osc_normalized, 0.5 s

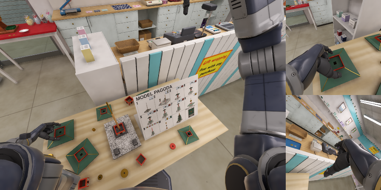R 626 -137 598, 42 -15 -89, 91 11 41, 72, tips 15 -12 123, 16 105 124, 6 44 75, -10 40 66, -22 39 60. L 316 526 38, 20 -46 -87, -91 -41 0, 54, tips 15 0 124, 15 -94 126, 6 -44 74, -10 -40 66, -21 -39 60. Base. Camera 108 2 680, 62 1 -79, 1 -100 0

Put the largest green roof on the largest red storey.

[0.000, 0.000, 0.000, 0.000, 0.000, 0.000, -0.50, 0.000, 0.000, 0.000, 0.000, 0.000, 0.000, 0.000, 0.000, 0.000, 0.000, 0.000, 0.000, 0.000, 0.000, 0.000, 0.004, 0.003, -0.034, 0.000, 0.000, 0.000, 0.06, 0.001, -0.009, 0.002, 0.000, -0.008, 0.001, 0.000, 0.002, 0.003, -0.003, 0.001, 0.003, 0.000, 0.006, 0.002, 0.000, 0.000, 0.000]
